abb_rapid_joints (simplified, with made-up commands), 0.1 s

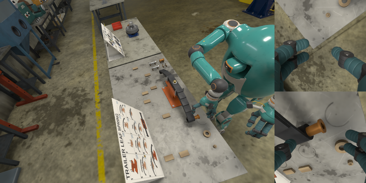R joints 107 8 -72 73 -107 87 112, 468 178 109, 22 6 -97, -88 44 -17, 76, tips 0 -47 145, 12 47 146, -12 46 147. L joints 90 111 -54 132 -82 86 -86, 388 372 254, 28 13 -95, -64 -71 -28, 35, tips 0 27 146, 12 -25 147, -12 -25 147. Torso joints 443. Base. Camera 840 476 864, -4 -64 -77, -95 26 -17
T_ROB_R: MoveAbsJ [106.9,8.4,-71.7,72.9,-106.8,86.6,112.0], v10, fine, tool0;
T_ROB_R: g_MoveTo 75.8;
T_ROB_R: Set_thumb [0.0,-46.8,145.2];
T_ROB_R: Set_index [11.5,46.5,146.4];
T_ROB_R: Set_middle [-11.5,45.6,146.5];
T_ROB_L: MoveAbsJ [90.1,110.6,-53.8,131.5,-81.6,86.0,-86.0], v10, fine, tool0;
T_ROB_L: g_MoveTo 34.8;
T_ROB_L: Set_thumb [0.0,26.6,145.8];
T_ROB_L: Set_index [11.5,-25.3,147.0];
T_ROB_L: Set_middle [-11.5,-25.5,146.5];
Set_torso [443.0];
Set_base [0.0,0.0,0.0];

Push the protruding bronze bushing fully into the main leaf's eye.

T_ROB_R: MoveAbsJ [107.9,7.8,-74.3,72.6,-108.5,86.1,105.1], v150, fine, tool0;
T_ROB_R: g_MoveTo 76.2;
T_ROB_R: Set_thumb [0.0,-47.1,145.2];
T_ROB_R: Set_index [11.5,46.3,146.3];
T_ROB_R: Set_middle [-11.5,46.7,146.4];
T_ROB_L: g_MoveTo 35.1;
T_ROB_L: Set_thumb [0.0,25.9,145.8];
T_ROB_L: Set_index [11.5,-24.5,147.0];
T_ROB_L: Set_middle [-11.5,-25.0,146.5];
Set_base [0.2,0.0,0.0];
